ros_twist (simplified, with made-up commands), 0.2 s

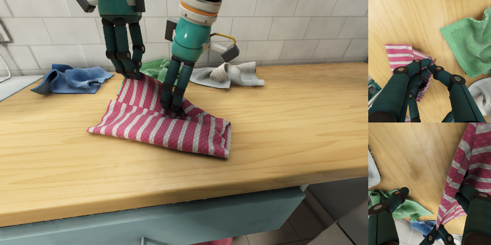R 523 -69 916, 29 17 -94, -87 46 -19, 85, tips 0 -51 146, 12 50 147, -12 50 146. L 546 25 960, -2 0 -100, 89 -46 -2, 0, tips 0 5 146, 12 -6 147, -12 -6 147. Base. Head -11 35. Camera 195 -17 1059, 80 -16 -57, -19 -98 0

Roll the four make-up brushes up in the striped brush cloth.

right_twist: {linear: {x: 0.009, y: -0.038, z: -0.007}, angular: {x: 0.00, y: 0.00, z: 0.00}}
right_gripper: {position: 0.085}
right_thumb: {thumb_x: 0.000, thumb_y: 0.000, thumb_z: 0.000}
right_index: {index_x: 0.000, index_y: 0.000, index_z: 0.000}
right_middle: {middle_x: 0.000, middle_y: 0.000, middle_z: 0.000}
left_twist: {linear: {x: 0.000, y: 0.000, z: 0.000}, angular: {x: 0.00, y: 0.00, z: 0.00}}
left_gripper: {position: 0.000}
left_thumb: {thumb_x: 0.000, thumb_y: 0.000, thumb_z: 0.000}
left_index: {index_x: 0.000, index_y: 0.000, index_z: 0.000}
left_middle: {middle_x: 0.000, middle_y: 0.000, middle_z: 0.000}
cmd_vel: {linear: {x: 0.000, y: 0.000}, angular: {z: 0.00}}
head: {pan: 0.00, tilt: 0.00}
